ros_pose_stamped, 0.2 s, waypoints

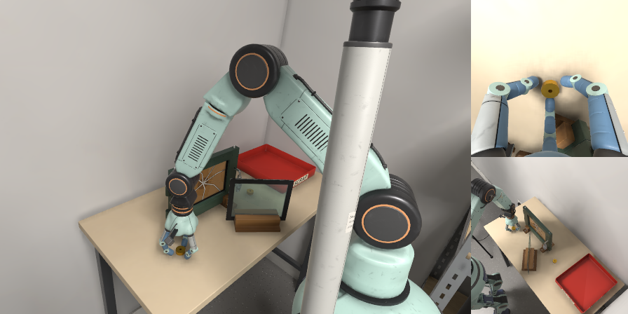R 341 287 776, 0 0 -100, 95 32 0, 41, tips 0 -29 146, 25 15 147, -24 15 146. Base. Camera -271 521 1450, 75 -47 -46, -48 -87 11
pose: {position: {x: 0.3412, y: 0.2869, z: 0.7760}, orientation: {x: -0.582, y: -0.813, z: 0.000, w: 0.002}}
gripper: {position: 0.0409}
thumb: {thumb_x: 0.0000, thumb_y: -0.0286, thumb_z: 0.1461}
index: {index_x: 0.0251, index_y: 0.0145, index_z: 0.1469}
middle: {middle_x: -0.0235, middle_y: 0.0147, middle_z: 0.1463}
base: {forward: 0.0000, left: 0.0000, turn_left: 0.000}

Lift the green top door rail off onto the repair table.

pose: {position: {x: 0.3411, y: 0.2868, z: 0.7762}, orientation: {x: -0.582, y: -0.813, z: 0.000, w: 0.002}}
gripper: {position: 0.0433}
thumb: {thumb_x: 0.0000, thumb_y: -0.0293, thumb_z: 0.1460}
index: {index_x: 0.0258, index_y: 0.0151, index_z: 0.1469}
middle: {middle_x: -0.0256, middle_y: 0.0150, middle_z: 0.1462}
